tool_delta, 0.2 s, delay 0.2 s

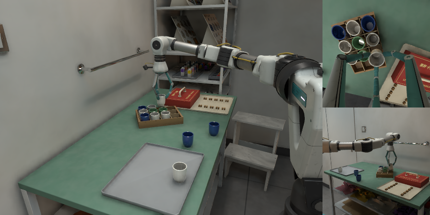R -13 433 1246, 0 100 0, 55 0 83, 41, tips 0 -26 198, 24 14 199, -23 14 199. Base. Camera 548, -1 37 93, 100 3 0

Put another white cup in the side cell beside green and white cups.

R499500551500500500485t500516496i475487491m524487492 B500500500
